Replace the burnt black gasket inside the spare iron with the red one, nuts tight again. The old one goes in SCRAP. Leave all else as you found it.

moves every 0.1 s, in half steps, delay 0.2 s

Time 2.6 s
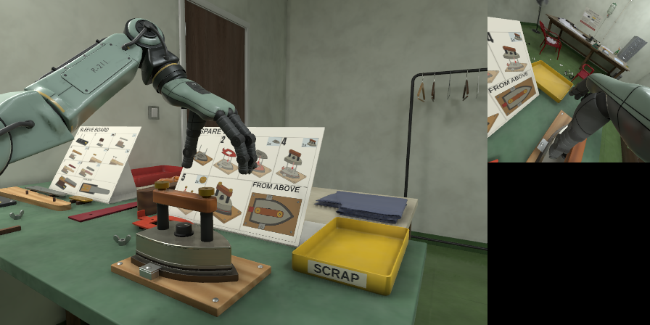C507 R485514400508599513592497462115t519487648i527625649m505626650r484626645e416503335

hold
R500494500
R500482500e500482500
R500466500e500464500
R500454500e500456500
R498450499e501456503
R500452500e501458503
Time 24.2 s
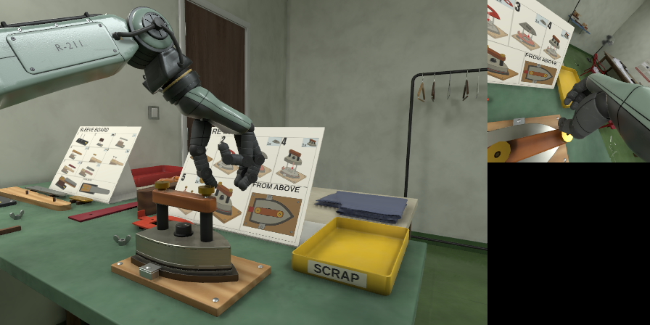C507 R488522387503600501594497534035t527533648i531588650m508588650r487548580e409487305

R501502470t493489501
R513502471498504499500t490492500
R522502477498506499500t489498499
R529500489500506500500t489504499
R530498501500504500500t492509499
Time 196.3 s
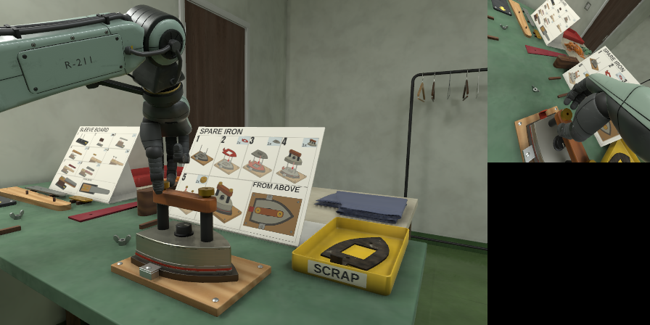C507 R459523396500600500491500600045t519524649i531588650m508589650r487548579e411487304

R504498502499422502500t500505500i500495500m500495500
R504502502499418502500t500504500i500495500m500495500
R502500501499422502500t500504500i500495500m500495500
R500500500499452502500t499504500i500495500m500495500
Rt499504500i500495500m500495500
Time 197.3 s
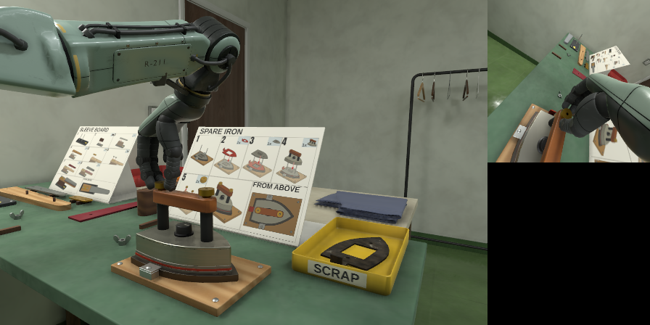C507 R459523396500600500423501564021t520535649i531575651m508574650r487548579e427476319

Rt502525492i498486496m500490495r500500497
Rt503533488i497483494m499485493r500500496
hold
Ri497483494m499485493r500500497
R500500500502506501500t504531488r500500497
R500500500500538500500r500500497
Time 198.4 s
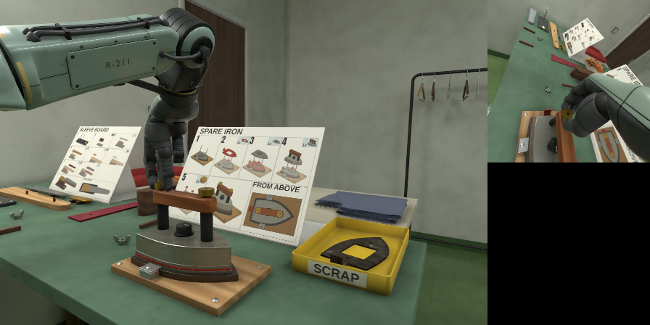C507 R459523395500600499472501596016t512538648i532571650m508575650r487549570e415485307

R500500500501556498500
R497500501501526498500t515531488i496484494m499486494r500502499
hold
hold
R499500502498528499500t516531488
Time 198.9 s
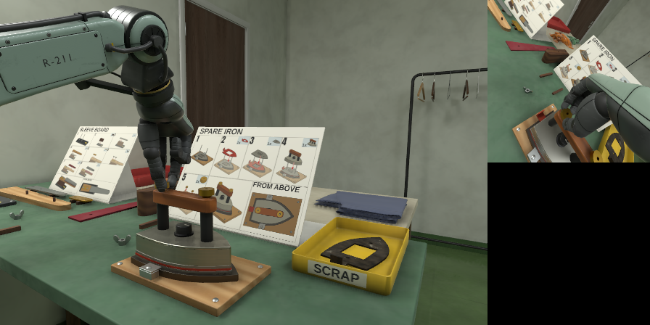C507 R459523395500600500512500599014t513539648i532572650m507572649r487551568e407488301

R499500502498556499500
R497500501500564500500t517532488i495483494
R500500500501562498500
R502500501501544498500
hold
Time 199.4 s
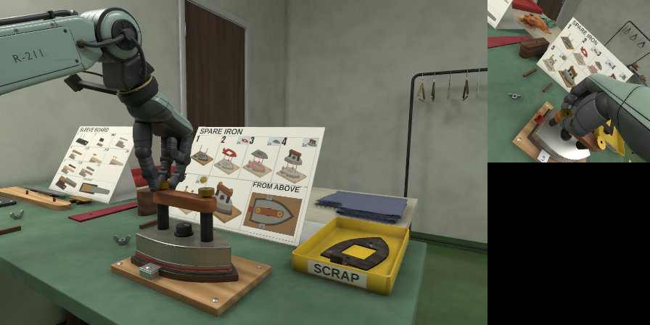C507 R459523395500600500553500585015t519538648i532572650m507573650r487552568e401490298

hold
R503502499498530499500
R503502499497556501500
R503502499500564500500
R503502499500566500500
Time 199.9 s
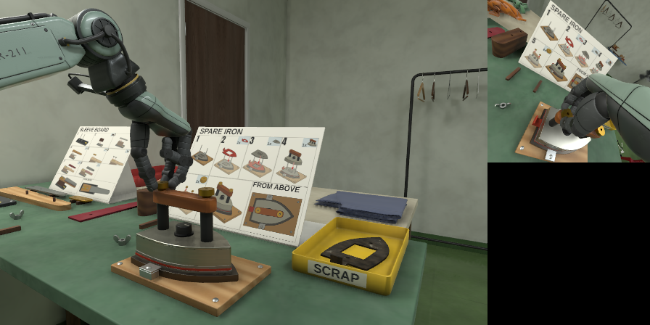C507 R459523396500600500574500567015t518538648i532571650m507574650r487552568e400490299

R503502497498568499500t514532487i496485494m500483492
R503500497498548499500
hold
Rt502529489i497485494m500479491
hold
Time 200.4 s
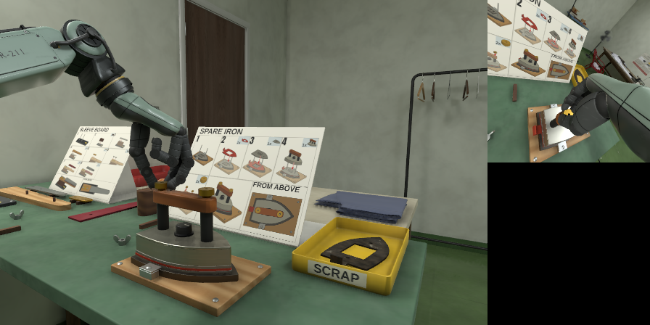C507 R459523397501600501596499528011t528541647i531569649m507574650r487552568e399488306

Rt499524491i497488495m500483493
R503502493t499510497i498495498m500493497
Rt500500499i499501500m499500500
Rm500501500
Rt500500499i499501500m500501500
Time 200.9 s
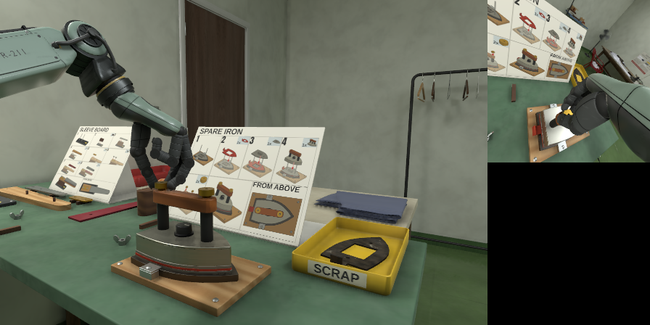C507 R459523396501600501596499528013t528540648i531569649m507575650r487552568e400488306

R501500492t499500500m500501500
Rt499499500i499500499m500503500
R499502497499500502500t496495500i500505499m500506500r500499502
R499502497t492490500i499512499m500509499r500498506
Rt490485501i499517500m501511500r500497508
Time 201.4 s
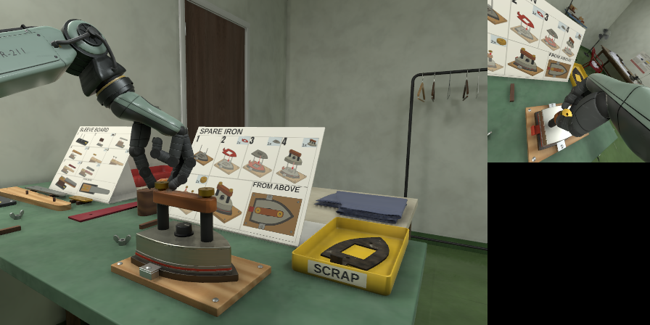C507 R459523396501600500596499527021t529536648i531575650m507578650r487551568e400488306

R500500500t494491501i500511501m501509500r500498508
R499500502i500504500m501504500r500499506
Ri500499500
Rt500501500m500499500
Rr500500501
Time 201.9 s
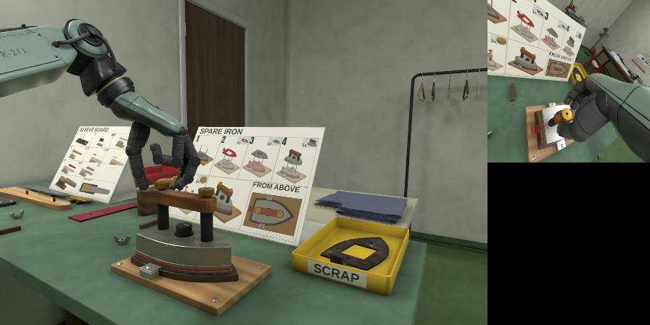C507 R459523395500600500596500527046t520524649i530589650m508589650r487548579e400488306

hold
R500498500500498500500
R500498500500476500500
R500500500500450500500
R501500498500438500500
R501498498500436500500
R502498501502436501500
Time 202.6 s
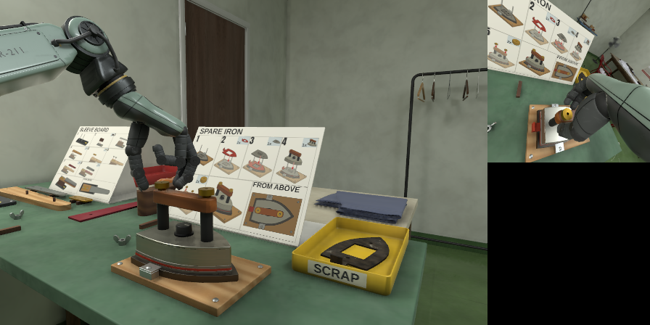C507 R459523396500600500586500551045t520524649i530588650m508588650r487548580e400489301

R502500501502438501500
R501500498500438500500
R501500498500452500500
R500500500502478501500
R500500500
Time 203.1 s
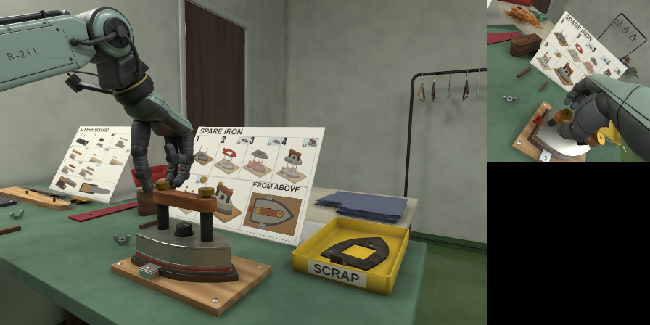C507 R459523395501600499543500590045t520524649i530588650m508588650r487548580e403489299

hold
hold
Rt500504500i500498500m500497500
R503502499t500505500i500496500m500495500
Rt500505500
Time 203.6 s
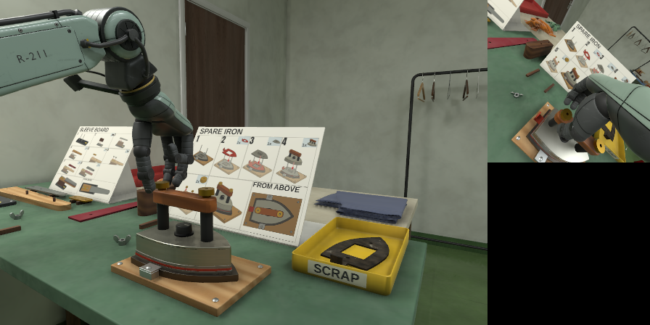C507 R459523396500600500538500593045t520524649i530588650m508588650r487548580e403489299

Rt499505500i500496500m500495500
Rt499504500i500496500m500495500
Rt500504500m500495500
Rt500505500i500496500m500495500
Rt500505500i500496500m500495500
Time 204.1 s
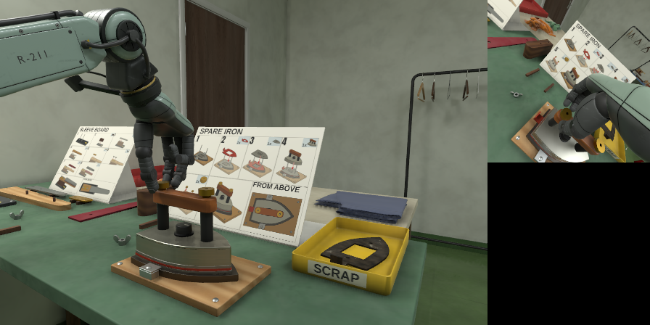C507 R459523395500600500538500592030t519532649i530582650m508580650r487548580e403489299

Rt500505500i500496500m500495500
Rt500499499i500496500m500495500
Ri500496500m501500500
Ri500499500
Rt501514497i500497499m500495498r500500499
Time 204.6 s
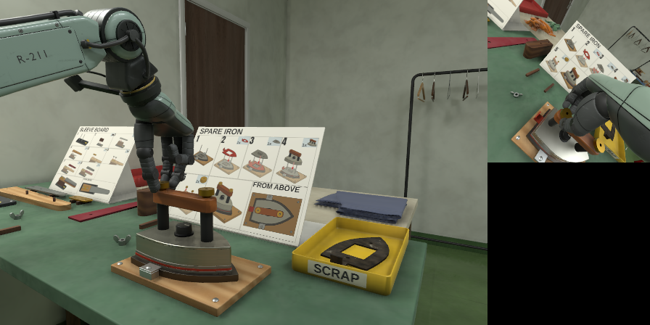C507 R459523395500600500538500592021t519535649i530577650m508574650r487548580e403489299

R498500499t502525493i499491497m499489495r500500496
Rt502525493i499490497m499488495
R499500502500506500500t503522493r500500496
R499500502500528500500r500500497
R499500502500550500500t504523492i498490496m499488495r500500497
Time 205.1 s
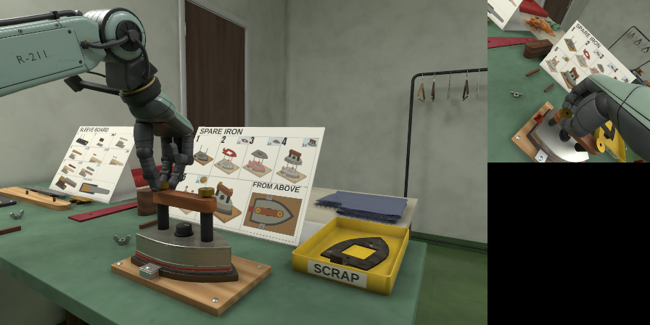C507 R459523395500600500539500592017t519538648i531575650m509573649r487548576e403489299

R499500502500560500500t505527491i498489496m499486494r500500497
R500500500500562500500t508530489i498488496m498484493r500501497
R500500500500556500500t511531488m498483492r500501497
R499500502498532499500t513531489i497488496m499484493r500501497
hold
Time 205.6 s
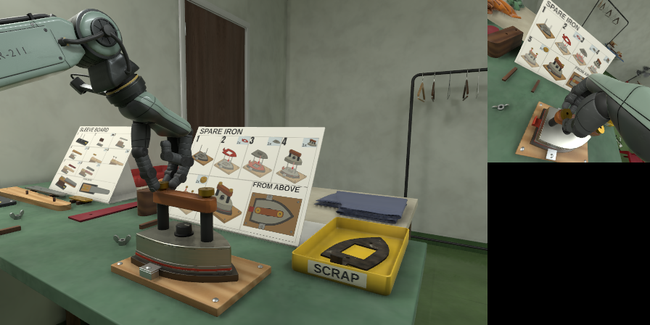C507 R459523395500600500577500564015t513539647i532574649m508572649r487549571e400490300

R502500501500502500500t515530489r500501498
hold
hold
R501500503500528500500t516531488i497487495r499502499
R499500502500556500500
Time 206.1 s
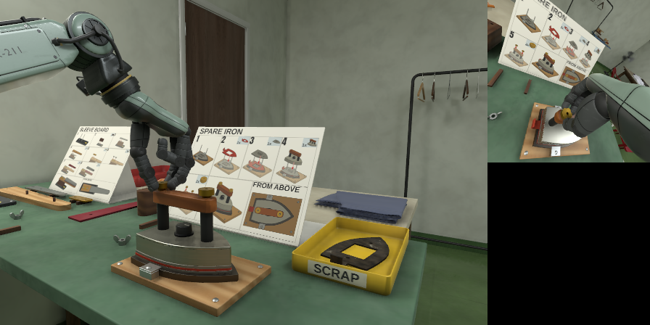C507 R459523395500600500582500557015t513539648i532574649m508572649r487550568e399489300

R499500502498564499500
R502500501498560499500
R503500499500538500500
R500500500500514500500
Rt515532487
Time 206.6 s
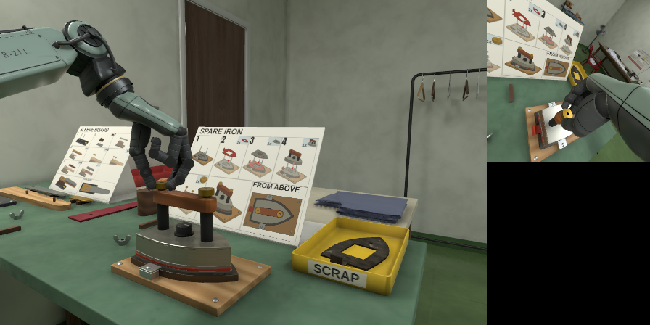C507 R459523395500600500599500515016t515539648i531573649m508574650r486552567e400487309

Ri496485495m499488494
R501500507499504502500
R501500507499524502500
R501500507500544500500
R501500507500552500500
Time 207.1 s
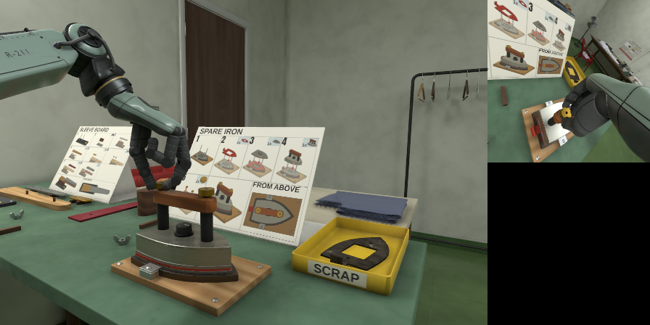C507 R459523395500600500600500508014t517539648i530575649m507569648r486552567e400486311

R501500507500552500500t517531487i497483494
R502500505500534500500
Rt521531487m500490495
hold
Rm500495498
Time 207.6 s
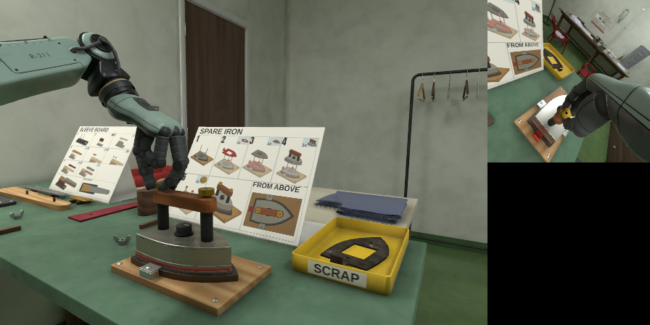C507 R459523394501600500595499470012t513540647i530575649m507568647r486552567e402483319

Rt515523492i498486495m500499500
Rt505508498i499495498m500501500
R505502513t500499500i500499500m500501500
Ri500501500m500502500
R504500511t501499500
